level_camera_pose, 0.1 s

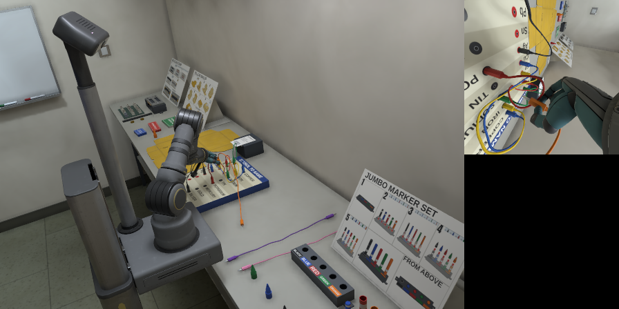R -176 843 1622, 75 61 26, -29 -4 96, 2, tips 15 28 90, 16 47 92, 5 38 52. Base. Camera 981, -6 45 89, 99 14 0
R456711655575561526471496596002t500500500i500500500m500500500 B500500500

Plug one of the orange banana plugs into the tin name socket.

R455720656576559527467500594000t501515492i503485490m500500501
